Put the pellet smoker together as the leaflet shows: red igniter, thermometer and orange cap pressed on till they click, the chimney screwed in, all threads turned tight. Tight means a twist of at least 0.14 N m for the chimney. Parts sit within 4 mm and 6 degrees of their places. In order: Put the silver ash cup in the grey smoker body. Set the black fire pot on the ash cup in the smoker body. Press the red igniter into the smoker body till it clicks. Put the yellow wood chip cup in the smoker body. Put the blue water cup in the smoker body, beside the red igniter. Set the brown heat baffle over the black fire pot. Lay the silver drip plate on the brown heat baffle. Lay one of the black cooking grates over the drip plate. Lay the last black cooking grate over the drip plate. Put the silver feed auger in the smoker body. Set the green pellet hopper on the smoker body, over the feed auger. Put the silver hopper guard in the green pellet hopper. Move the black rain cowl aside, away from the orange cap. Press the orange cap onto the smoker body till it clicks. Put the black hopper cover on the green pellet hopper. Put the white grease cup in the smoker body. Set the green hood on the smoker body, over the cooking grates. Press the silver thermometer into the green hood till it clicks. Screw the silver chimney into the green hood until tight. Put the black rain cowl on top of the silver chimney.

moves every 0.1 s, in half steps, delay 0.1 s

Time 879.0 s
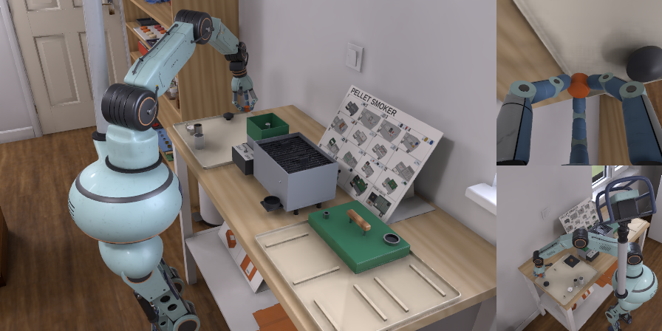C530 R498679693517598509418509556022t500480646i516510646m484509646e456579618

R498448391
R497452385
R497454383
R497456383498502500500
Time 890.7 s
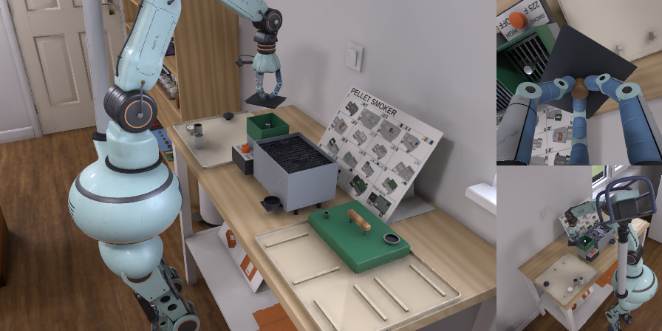C530 R516635607499600500553501585015t500486646i513508646m486509646e453532564

R519506430498562500500
R520508426498562500500
R518508434500548500500
R514506447500534500500
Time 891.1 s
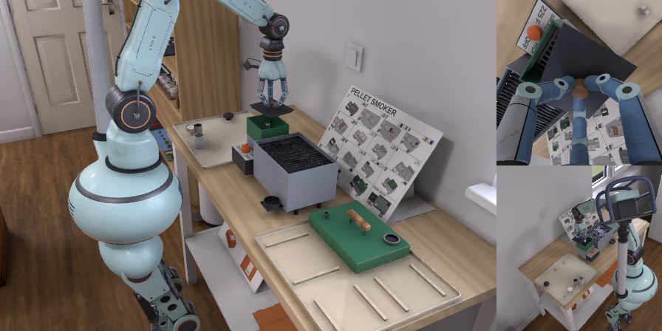C530 R520636592499600499585502552015t500486646i513508646m486509646e453531559

R508502472498518500500
R503500491
hold
hold
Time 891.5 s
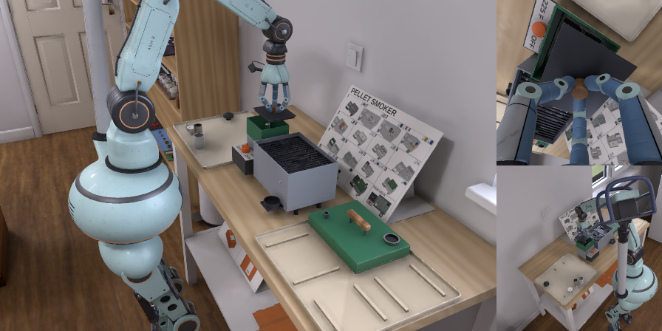C530 R521637587498600499591502542015t500486646i513508646m486509646e453531557

R486506500499500492500
R474516500496500487500
R471520499496500488500
R482518499499500492500
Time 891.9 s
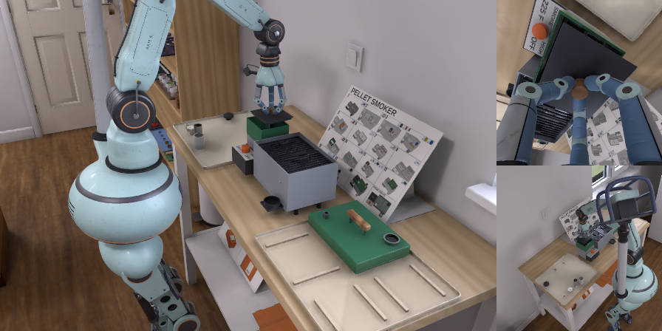C530 R518639587504600497591497542015t500486646i513508646m486509646e450529556

R490516500499500496500t500519489m524484482
R496512501
R494506503
R492502503
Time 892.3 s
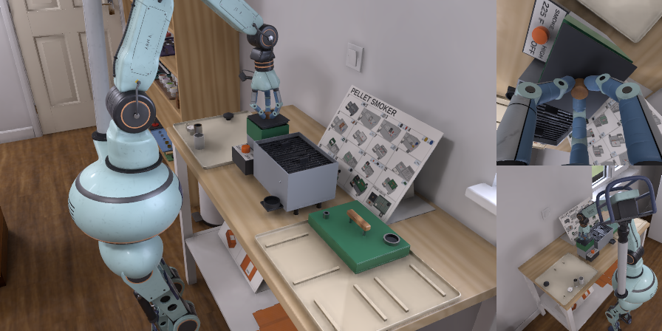C530 R516642587507600497591495542015t500486646i513508646m486509646e448529556

R496504501501500504500
R502506500504500510500
R506508499504500510500
R506510499501500508500
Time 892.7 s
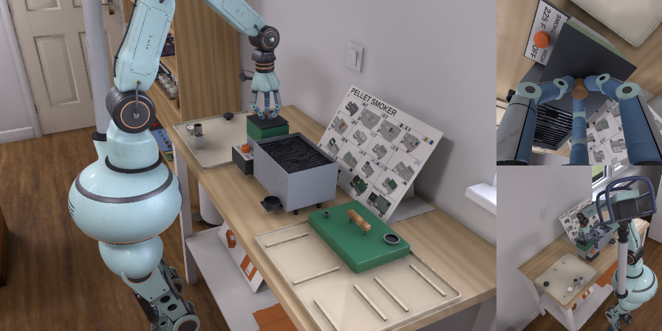C530 R516644587502600498591499542015t500485646i513508646m486508646e451530557

hold
hold
R500500498
hold
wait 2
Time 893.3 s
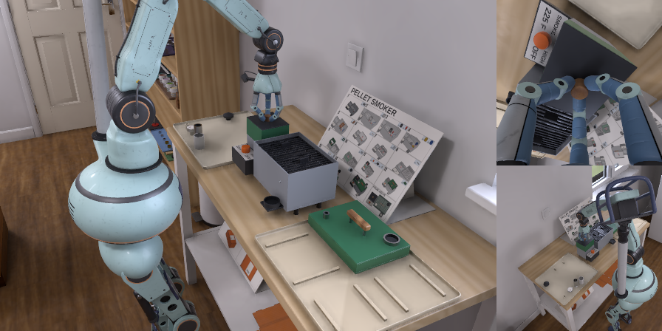C530 R516644587500600498591500542016t500485646i514508646m485509646e452530557

Rt500515493i481489488m519488488
Rt500505498i493496497m507496497
Rt500499500i501500500m499500500
Rt500497500i503502500m497501500
Rt500495500i504502500m496502500
Rt500489500i509505500m491505500
Rt500488500m493504500
Rt500489500i506503500m496503500
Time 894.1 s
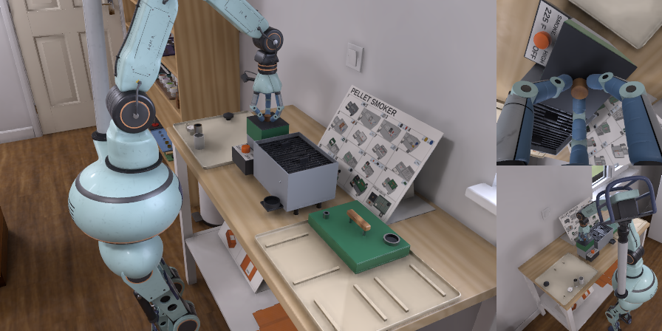C530 R516644587500600498591500542026t500480646i518510646m481511646e452530557

Rt500492500i503502501
Rt500498500i502501501
Rt500505499i496498499m505497498
Rt500514496i487492494m513492494
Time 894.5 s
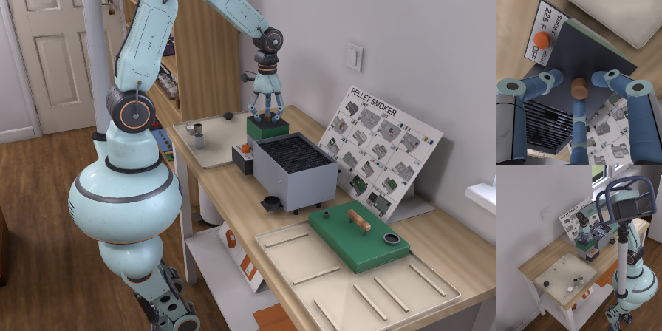C530 R516644587500600498591500542041t500468646i523513646m477514646e452530557

Rt500520492i478487488m522487488
Rt500517493i480489489m519489490
Rt500492504i510507505m490506505
R500498500t500489506i513509506m487508506
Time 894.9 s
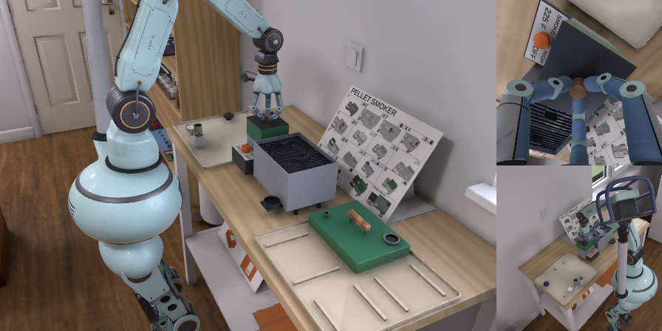C530 R516645587500600498591500542016t500482642i514507642m486507642e452530557

Rt500488505i514509505m486509505
Rt500495502i507504502m494504502
Rt500499500i502501501m500500499
R500498500i501500500m503498499
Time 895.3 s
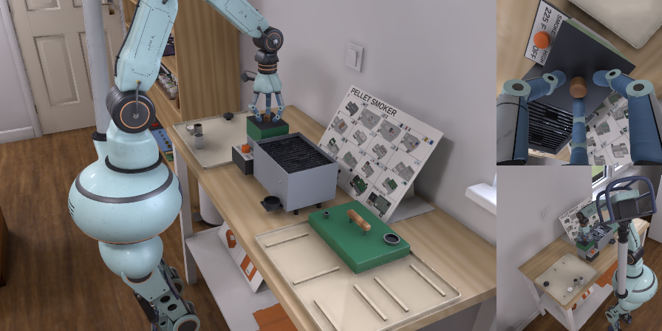C530 R516644587500600498591500542042t500471647i525515647m474515647e452530557

R500474500t500501499i499500500
R494448503t500501499i499499499
R468448515i498499499
R438468532t500505500i495497500m504498500
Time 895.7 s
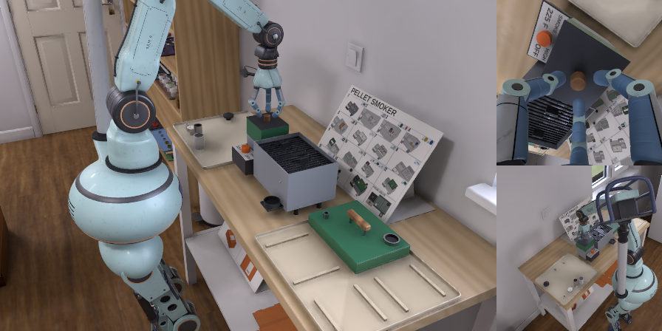C530 R515637587501600499591500542039t500473647i524514647m476513647e446528555

R418502544t500510500i491495500
R411530549502498502500t500505500i496497500m504498500
R411544549t500505500i495497500m504498500
R408550547t500503500i497498500m504498500
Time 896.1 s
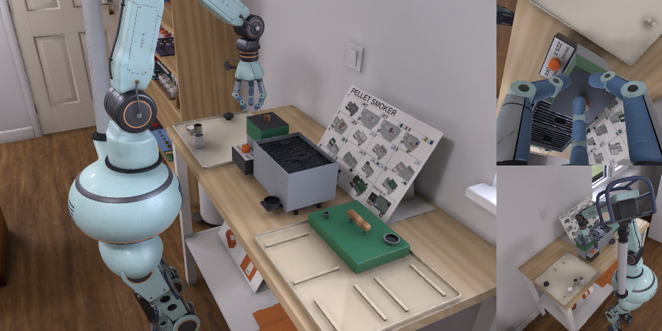C530 R500638595501600499591500542027t500480647i518511647m480512647e440526555

R408552547t500503500m504498500
R410552547502498502500t500506498i492496497m507496497
R411552549t500501500i498499500m501499500
R409552549502498502500t500499500i500501500m500499500
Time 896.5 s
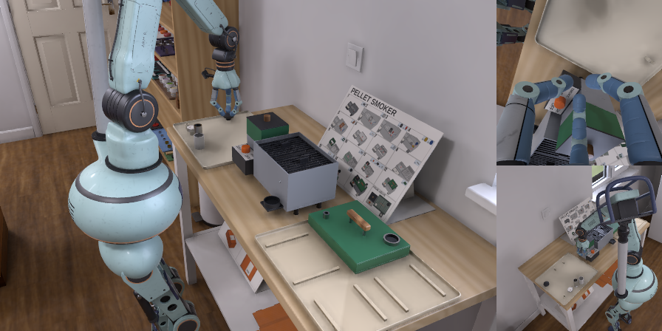C530 R480648606501600499590500543018t500483646i515508647m484509646e437526558

R412550547i503502501m499501501
R416548544
R427540538i501500500
R446532529502498502500
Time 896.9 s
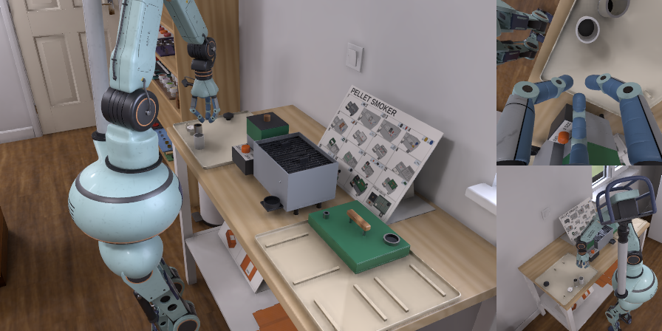C530 R459660617501600499590499544019t500482646i515509647m485509646e436529570

R470518517
hold
hold
hold
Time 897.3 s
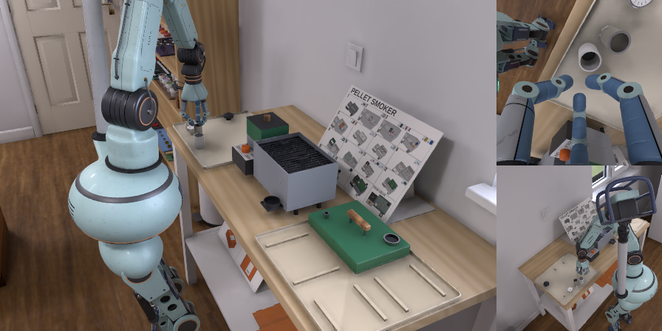C530 R453663620501600500589499545019t500482646i515509647m485509646e436529572

R500518500
R500536500
R500550502
R500558500500502502500
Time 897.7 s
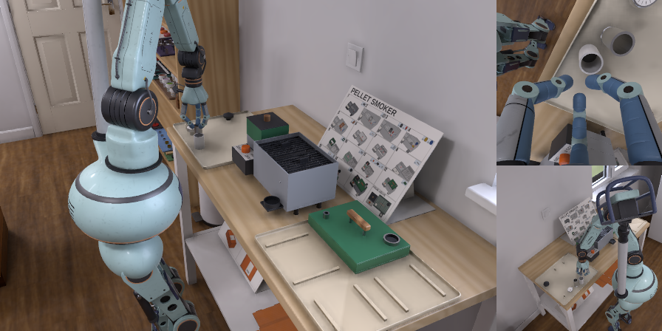C530 R453667620500600500590500545019t500482646i515509647m485509646e437531575

R500558500
R500550500500500500500
R500530500
hold
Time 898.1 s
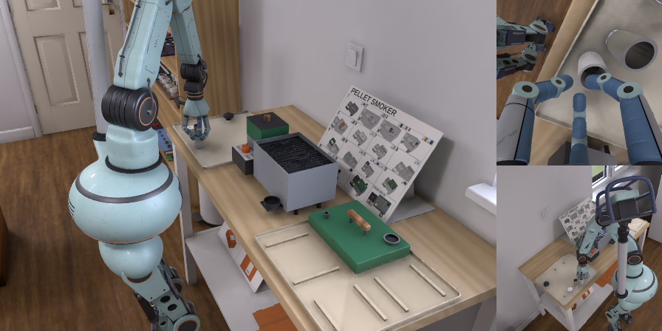C530 R453680620499600499590501544019t500482646i515509647m485509646e443538587

hold
hold
Rt500504500i496498500m503498500
hold
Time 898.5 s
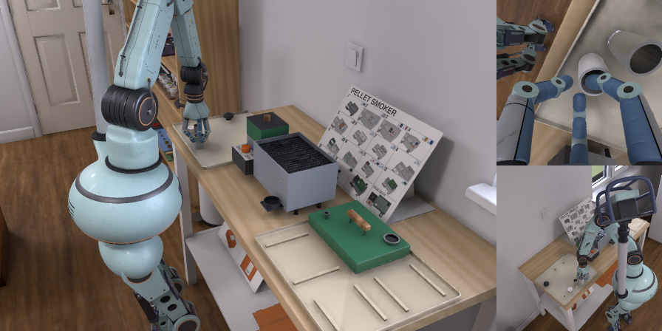C530 R453680620500600500590500544019t500482646i515509647m485509646e443538586

Rt500504500i496498500m503498500
Rt500504500i496497500m504498500
Rt500504500i496497500m503498500
Rt500504500i495497500m504498500
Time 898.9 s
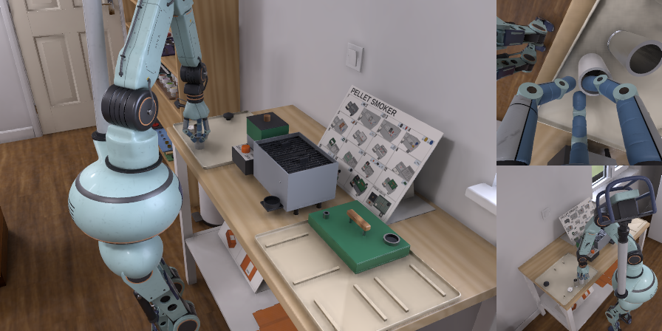C530 R453680620500600500590500544010t500487646i511507647m488507646e443538586

Rt500504500i495497499m504497500
Rt500504500i499500499
Rt500501499i497498498m502499499
Rt500504497i492495495m506497496
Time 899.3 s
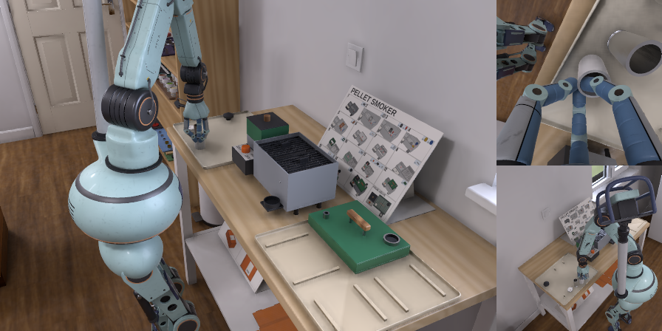C530 R453680620500600500590500544003t500491647i509505647m491505647e442538586

Rt500507495i486491492m510495493
Rt500509495i486491491m511495493
hold
R500492500i487492492m510497494
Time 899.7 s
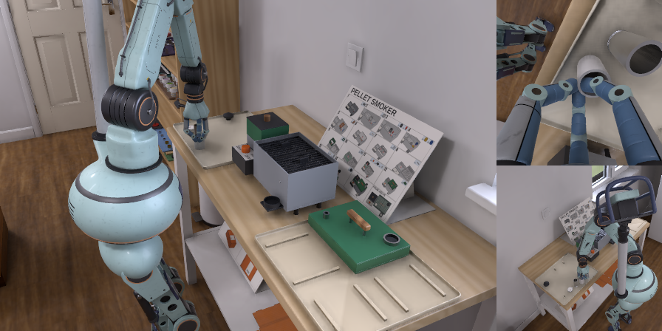C530 R453680620500600500590500544001t500492646i508504647m493503645e443538586

R500478498t500505498i491494495m506499497
R506456487
R516440473
R531438444i490493494m507499497
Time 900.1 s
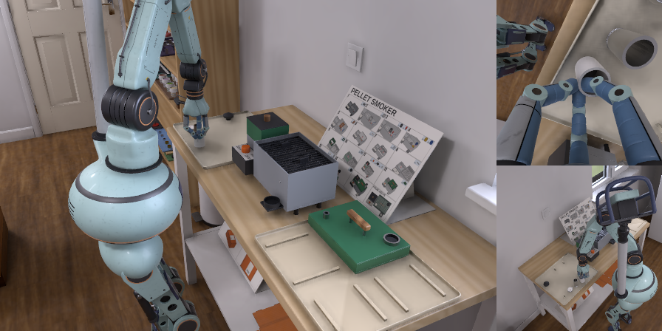C530 R454675619500600500590500544001t500492646i508505647m493504645e441535582

R547450417500502500500t500506497i489492493m508498496
R557468402t500507496i488491492m509498495
R562482397t500508496i486491491m510497494
R563490392
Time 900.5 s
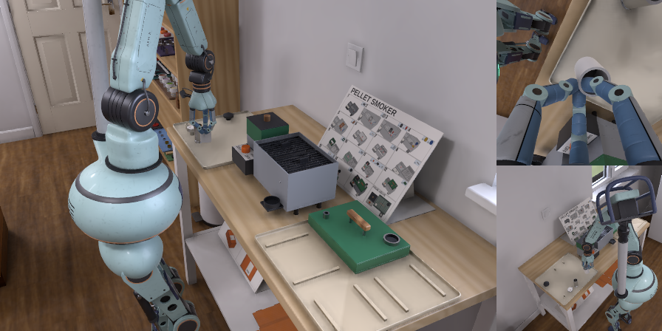C530 R465664600499600501590500543001t500492646i508504647m493504645e439527561

R561494391m510497495
R563494388496502499500i487491491
R563494388
R563492390
